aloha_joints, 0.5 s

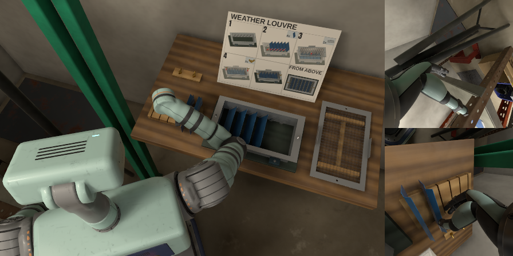R joints 29 34 -24 117 71 -136 12, 447 -268 937, 19 -74 -65, 45 65 -61, 22, tips 12 21 104, 17 56 105, 3 56 105. L joints 32 17 -64 78 64 -153 108, 342 207 738, -46 74 -49, -87 -27 40, 81, tips 13 10 103, 18 -89 104, 3 -90 105. Torso joints 303. Base. Camera -167 -179 1968, 44 -9 -89, -28 -96 -5
[0.562, 0.304, -1.118, 1.361, 1.120, -2.663, 1.891, 1.00, 0.013, 0.010, 0.103, 0.018, -0.089, 0.104, 0.003, -0.090, 0.105, 0.500, 0.600, -0.426, 2.041, 1.233, -2.371, 0.205, 0.28, 0.012, 0.021, 0.104, 0.017, 0.056, 0.105, 0.003, 0.056, 0.105, 0.303, 0.000, 0.000, 0.000]

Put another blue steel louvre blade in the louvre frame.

[0.562, 0.304, -1.118, 1.360, 1.119, -2.662, 1.891, 1.00, 0.013, 0.010, 0.103, 0.018, -0.089, 0.104, 0.003, -0.089, 0.105, 0.460, 0.622, -0.430, 2.047, 1.181, -2.298, 0.157, 0.09, 0.013, 0.029, 0.105, 0.017, 0.046, 0.105, 0.003, 0.047, 0.105, 0.303, 0.000, 0.000, 0.000]
